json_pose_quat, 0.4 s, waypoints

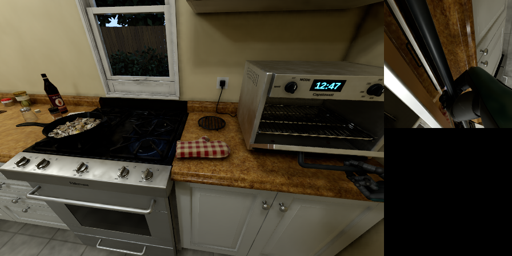R 580 -356 1062, 64 73 24, 29 6 -95, 0, tips 14 46 122, 23 48 125, 5 48 123, -10 43 56, -22 42 51. Base. Head 16 31. Camera 140 20 1383, 82 24 -52, 28 -96 0
{"arm": {"position": [0.580, -0.356, 1.062], "rotation": [0.708, -0.594, 0.163, -0.345], "gripper": 0.000, "thumb": [0.014, 0.046, 0.122], "index": [0.023, 0.048, 0.125], "middle": [0.005, 0.048, 0.123], "ring": [-0.010, 0.043, 0.056], "little": [-0.022, 0.042, 0.051]}, "base": [0.000, 0.000, 0.000], "head": [0.280, 0.544]}

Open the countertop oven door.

{"arm": {"position": [0.558, -0.361, 0.977], "rotation": [0.708, -0.594, 0.164, -0.345], "thumb": [0.019, 0.071, 0.109], "index": [0.018, 0.030, 0.115], "middle": [0.004, 0.035, 0.115], "ring": [-0.010, 0.042, 0.056], "little": [-0.021, 0.041, 0.051]}}
